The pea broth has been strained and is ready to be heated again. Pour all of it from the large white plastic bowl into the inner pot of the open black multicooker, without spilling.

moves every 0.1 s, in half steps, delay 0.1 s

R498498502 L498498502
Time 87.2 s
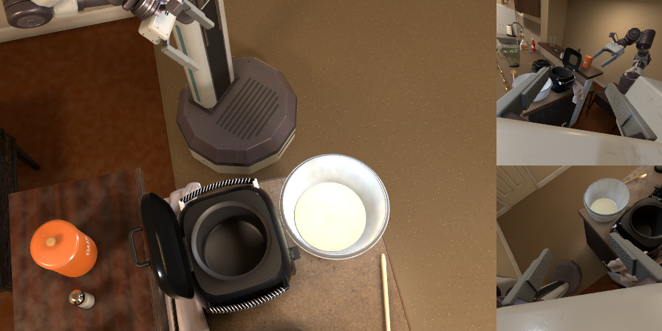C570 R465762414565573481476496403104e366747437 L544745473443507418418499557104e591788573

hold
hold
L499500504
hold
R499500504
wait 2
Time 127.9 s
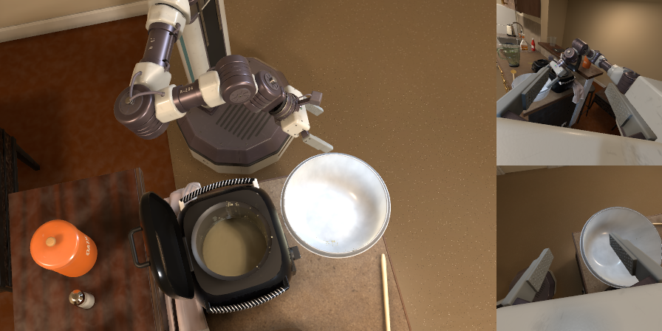C570 R534810383565575493514479403104e430769379 L544746473443507418418499557104e590788573

hold
R497498504
hold
hold
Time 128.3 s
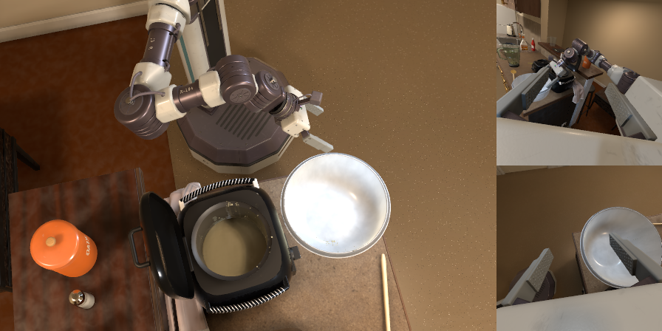C570 R534810383565575493514479403104e430769379 L544746474443507418418499557104e590788574

hold
hold
hold
hold
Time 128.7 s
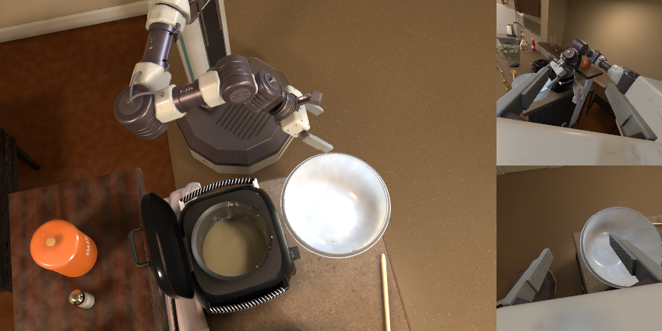C570 R534810383565575493514479403104e430769379 L544746474443507418418499557104e590788574

hold
hold
hold
hold
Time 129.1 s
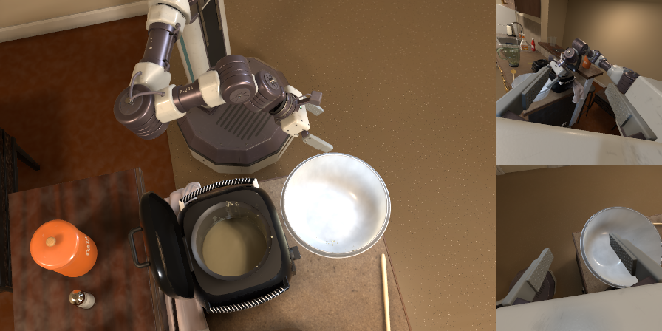C570 R534810383565575493514479403104e430769379 L544746474443507418418499557104e590788574

hold
hold
hold
hold
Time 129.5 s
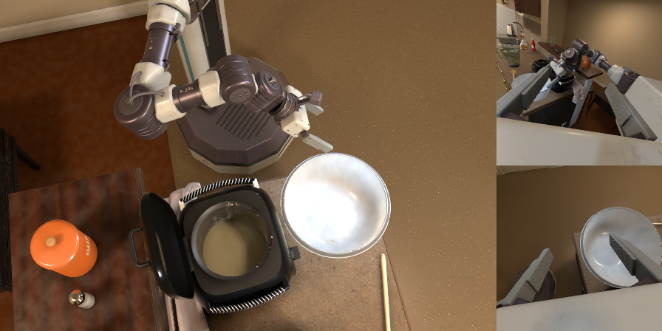C570 R534810383565575493514479403104e430769379 L544746474443507418418499557104e590788574

hold
hold
hold
hold
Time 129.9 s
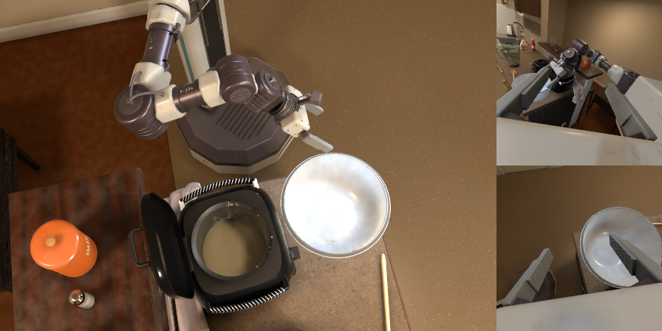C570 R534810383565575493514479403104e430769379 L544746474443507418418499557104e590788574

hold
hold
hold
hold
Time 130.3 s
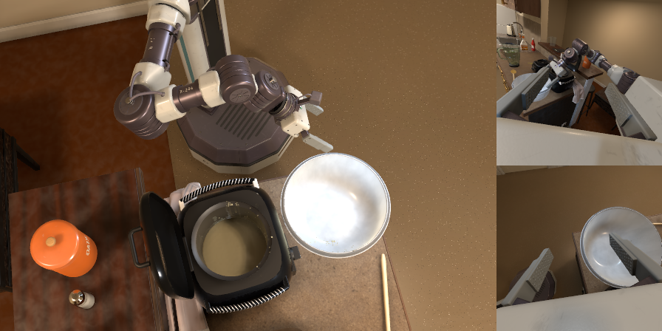C570 R534810383565575493514479403104e430769379 L544746474443507418418499557104e590788574

done
